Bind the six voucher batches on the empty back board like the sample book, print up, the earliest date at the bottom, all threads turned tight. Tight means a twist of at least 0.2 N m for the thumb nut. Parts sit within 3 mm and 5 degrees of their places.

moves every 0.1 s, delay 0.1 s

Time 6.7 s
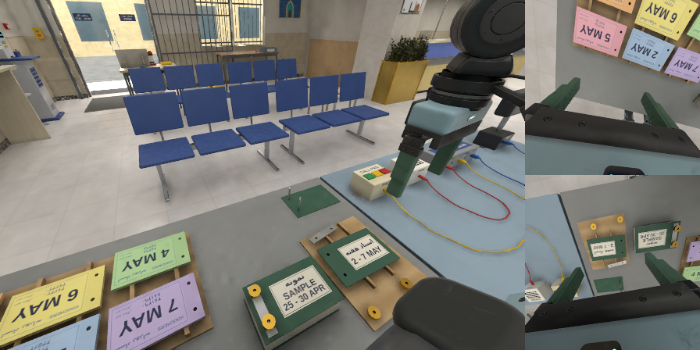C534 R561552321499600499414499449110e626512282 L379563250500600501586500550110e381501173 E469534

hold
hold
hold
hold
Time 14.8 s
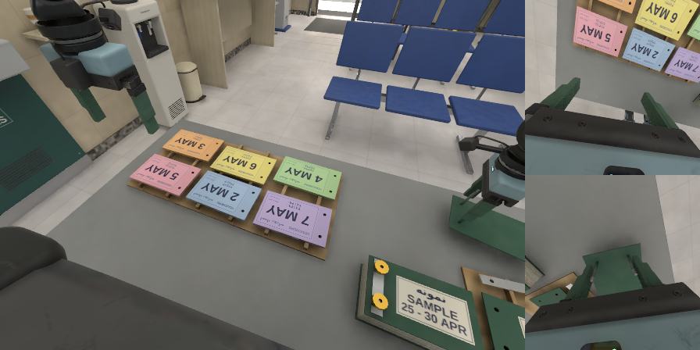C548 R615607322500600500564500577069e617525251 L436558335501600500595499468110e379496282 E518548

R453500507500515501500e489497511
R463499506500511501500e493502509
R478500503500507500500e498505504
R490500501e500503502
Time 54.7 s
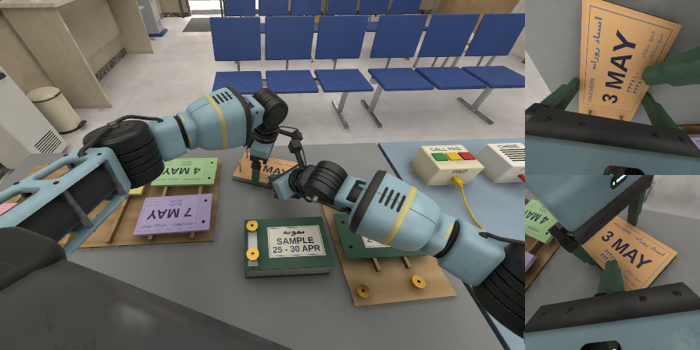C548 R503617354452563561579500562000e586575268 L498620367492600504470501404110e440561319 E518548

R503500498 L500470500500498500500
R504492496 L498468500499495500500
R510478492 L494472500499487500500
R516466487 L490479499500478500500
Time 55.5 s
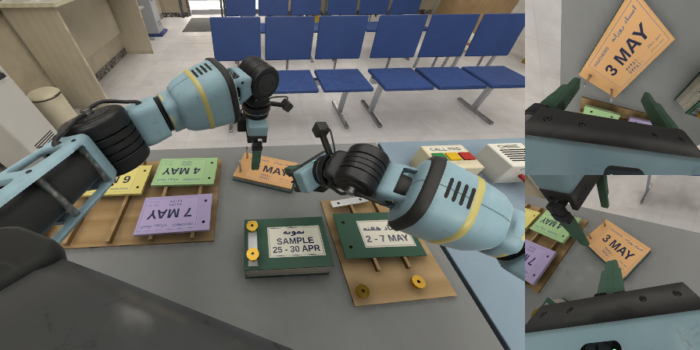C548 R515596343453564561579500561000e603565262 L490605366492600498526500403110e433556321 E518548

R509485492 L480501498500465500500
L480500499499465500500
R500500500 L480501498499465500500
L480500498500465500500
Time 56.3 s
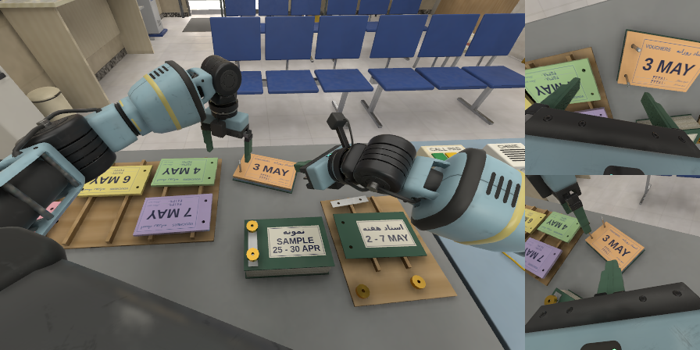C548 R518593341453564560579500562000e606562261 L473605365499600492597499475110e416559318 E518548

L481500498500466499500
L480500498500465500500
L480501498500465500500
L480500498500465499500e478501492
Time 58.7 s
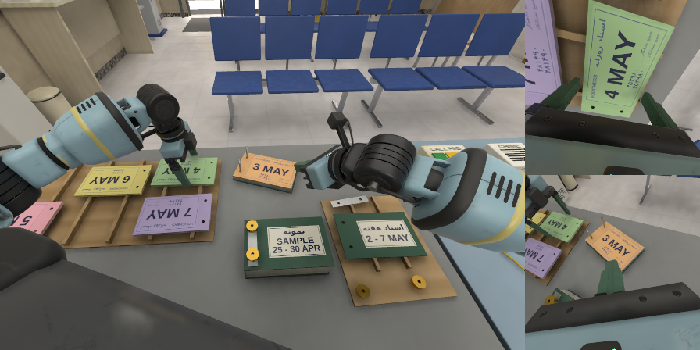C548 R518592341453564560579500562000e606562261 L446617362508600505498496600110e389567303 E518548

L500506503499500500500
L500505502
L500504501498500500500
L500505501497500500500
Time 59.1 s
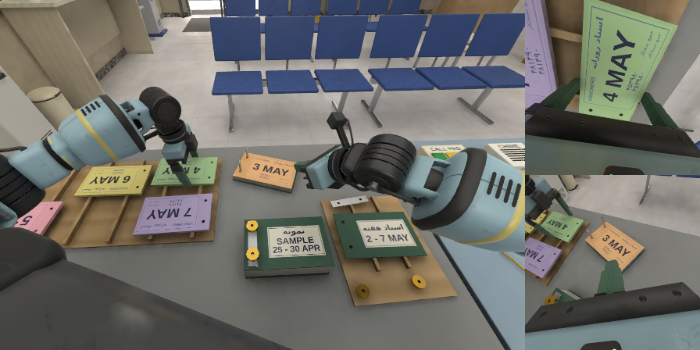C548 R518592341453564560579500562000e605562261 L446618363508600503498497600110e390568304 E518548

L500505501497500500500
L500504500498500500500
hold
hold
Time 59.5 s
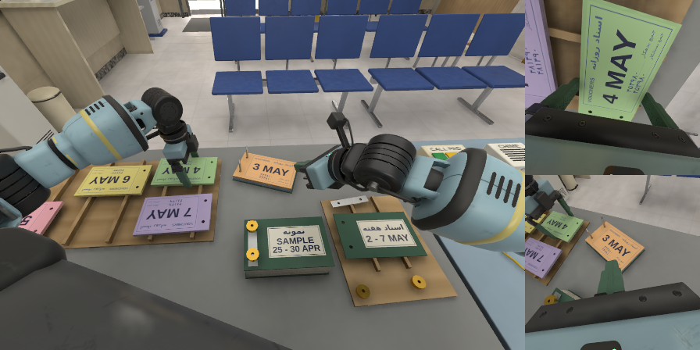C548 R518592341453564560579500562000e606562261 L446619363508600500498500600110e391568305 E518548

L500501500500500500490
hold
hold
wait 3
L500496500
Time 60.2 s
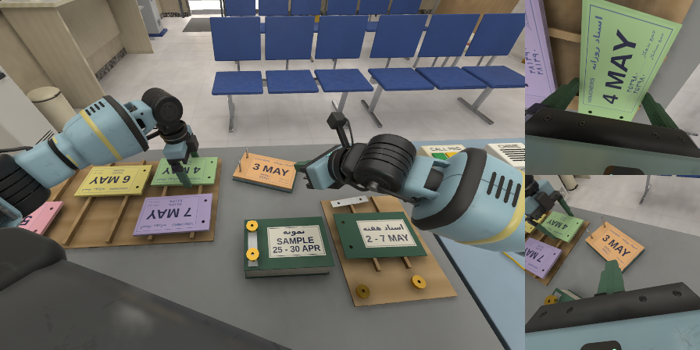C548 R518592341453564560579500562000e606562261 L446620363508600500498500600109e391568305 E518548

L500491500500502500500
L502483501500507500500
L504478500500514500500
L507477500499522500500
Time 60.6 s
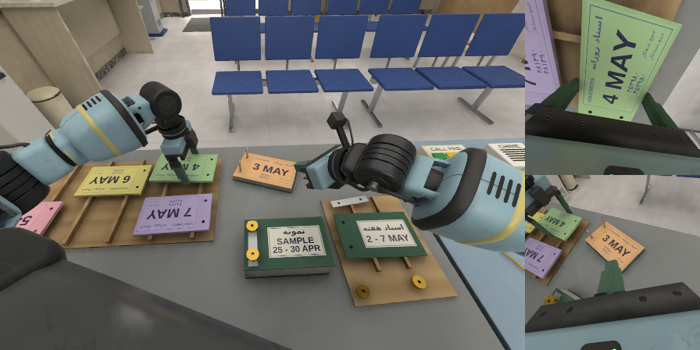C548 R518592341453564560579500562000e606562261 L447613363508600500509500600109e391566306 E518548

L509478500499529500500e508488509
L512481501500533500500
L514484501500535500500
L517490500499535500500
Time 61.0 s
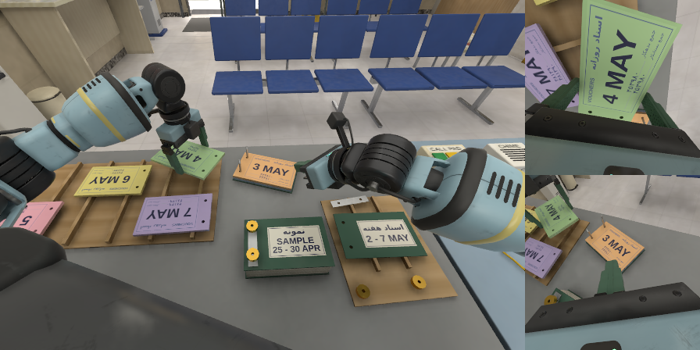C548 R518592341453564560579500562000e606562261 L452605363507600496554500584109e396562310 E518548

L520495501500534500500
L522498501500534500500
L523499501500534500500
L523500501500535500500
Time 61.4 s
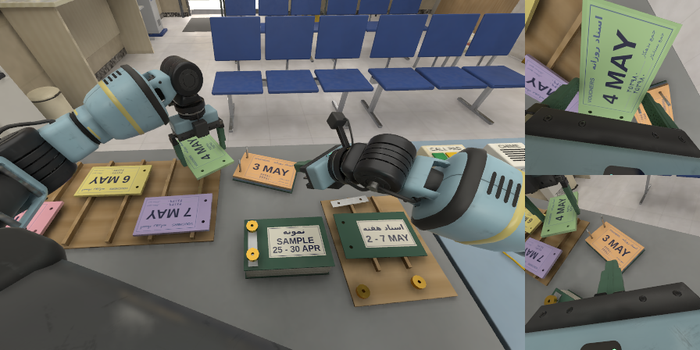C548 R518592341453564560579500562000e606562261 L461604364504600493588500547109e405561314 E518548

L523500501500535500500e521494508
L523499501500534499500e520493508
L523499501500534499500
L523501501500534500500
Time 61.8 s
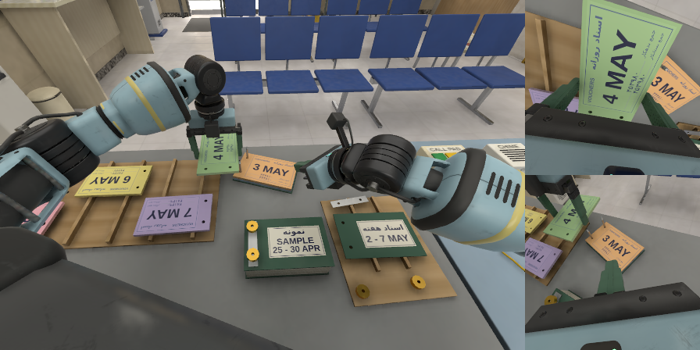C548 R518593341453564560579500562000e606563261 L471604364500600492600500497109e414560317 E518548

L524499501501535500500
L523500501500535500500
L523499501500535500500
L523500501500534500500
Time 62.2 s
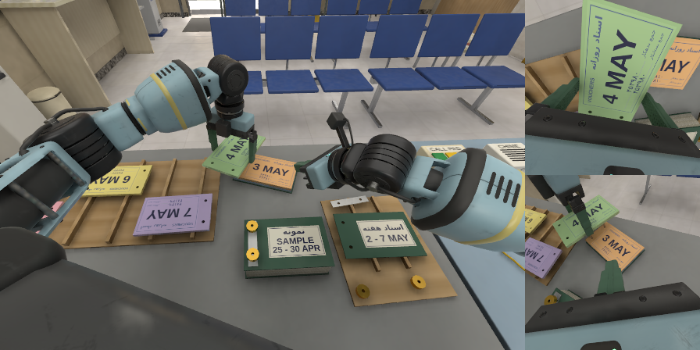C548 R518592341453564560579500562000e606562261 L481604364496600493584500447109e424558319 E518548

L523499501500534499500
L523499501500535499500e520493503
L523500500500535500500e520492502
L523500500500534500500
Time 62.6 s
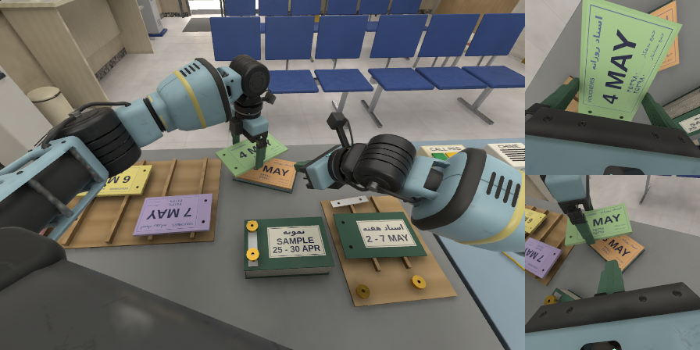C548 R518592341453564560579500562000e606562261 L491604365493600496547500411109e433556321 E518548

L523500501500534499500
L523500501500535499500
L522500501500534500500
L519501501500530500500
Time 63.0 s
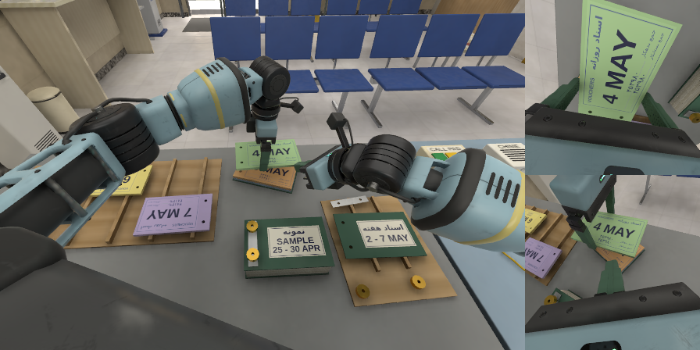C548 R518593341453564560579500562000e606562261 L501604365492600500497500400109e442555320 E518548

L515502501500525500500
L509503500500516499500
L504502500500507499500
L501501500500503500500
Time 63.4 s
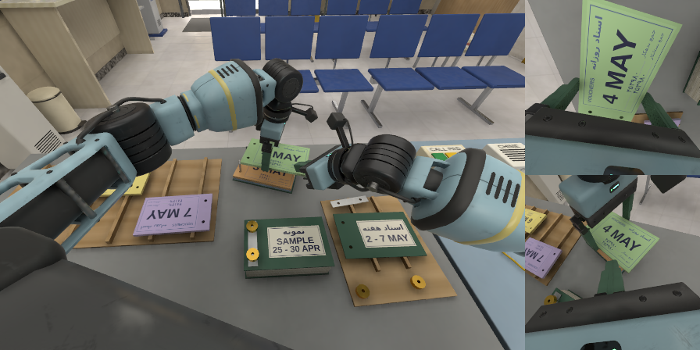C548 R518593341453564560579500562000e605562261 L505606365493600502471500404109e445555320 E518548

hold
hold
hold
L497500501
L494501502
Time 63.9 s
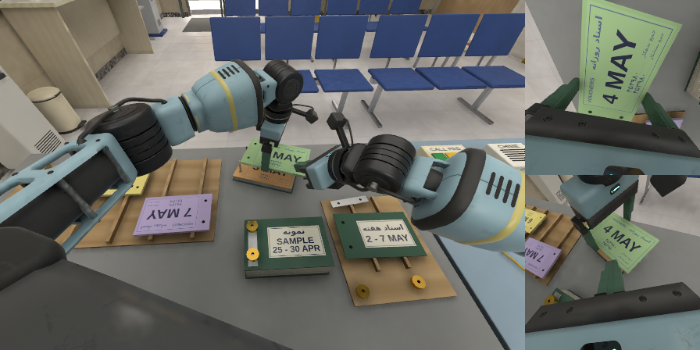C548 R518593341453564560579500562000e606562261 L505606365493600502470500405109e445555320 E518548

L490502503
L487502504
L487502504
L489503503
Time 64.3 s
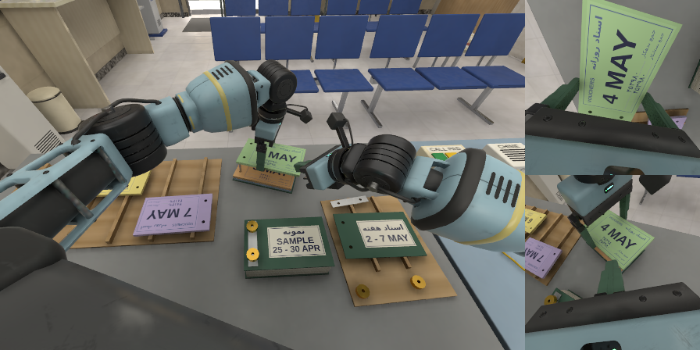C548 R518593341453564560579500562000e606562261 L501606366493600502470500404109e441555320 E518548

L494503501e493499500
L498503500501500500500e496498501
L500503501
L500505500
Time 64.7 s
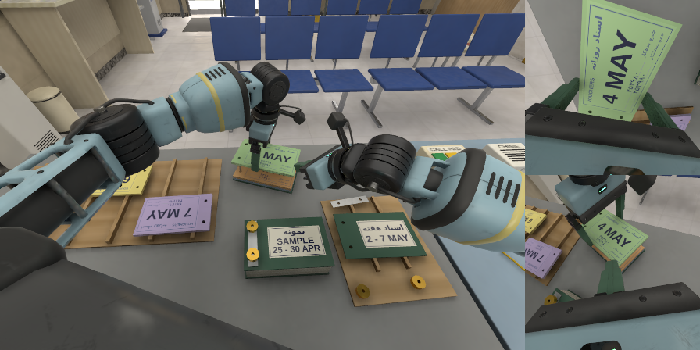C548 R518593341453564560579500562000e606562261 L498608367493600503470500405109e440555321 E518548

L500503500
L500502500
hold
hold
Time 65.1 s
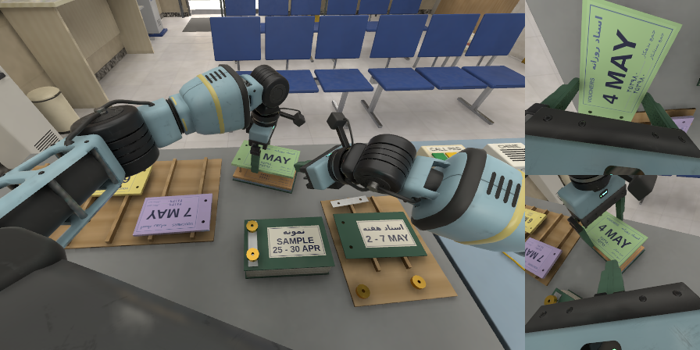C548 R518592341453564560579500562000e606562261 L498609367493600503470501404109e440556320 E518548

hold
R496505503 L500504500
R492512506 L500509500
R485522512 L499516500
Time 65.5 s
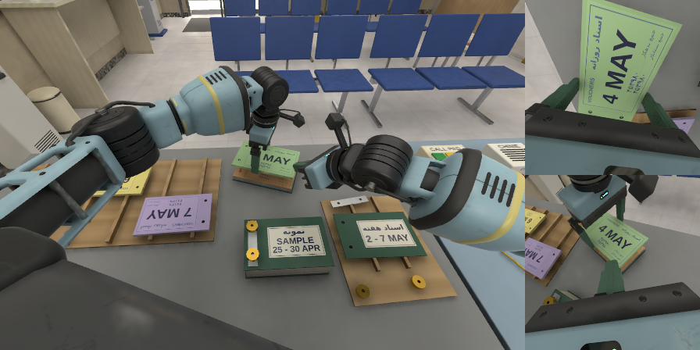C548 R517594342453564560579500562000e605563261 L498611367493600503470501404109e440556320 E518548

R480528517 L499520500
R476533518 L500520500
R477532518 L500516500500500500510
R481529515 L500509499
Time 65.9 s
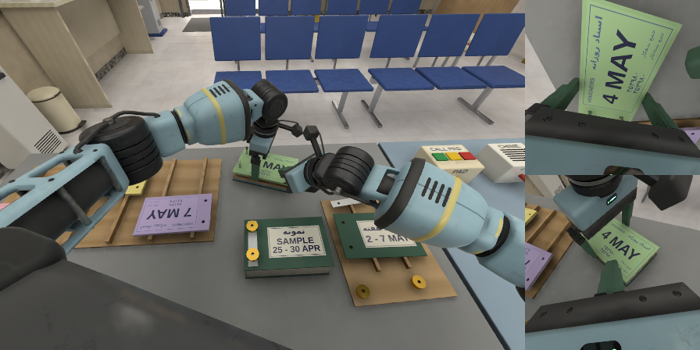C548 R508606349453564560579500562000e595569266 L498618367493600503470500404109e440560319 E518548

R487523511e481508506 L500504500
R493517507
R498511503
R499508500
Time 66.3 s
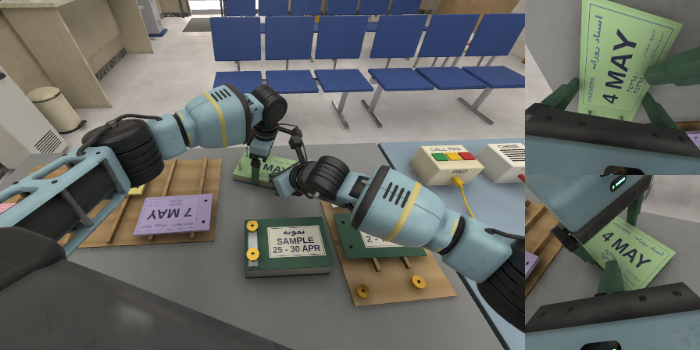C548 R503615354452564560579500562000e587574269 L498620367493600503470500404110e441561319 E518548

R501506500
R501506500
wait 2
L500498500
L500495500
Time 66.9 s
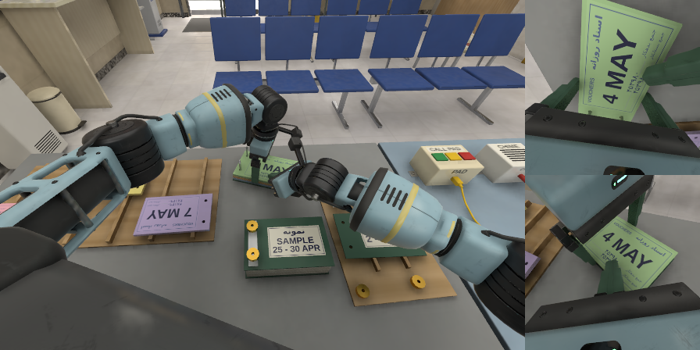C548 R502615354452563561579500562000e586575268 L498620367493600503470501404110e441561319 E518548

L500488500
R502505499 L500479500
R503501498 L497469499500497500500
R506498495 L490465498499493500500
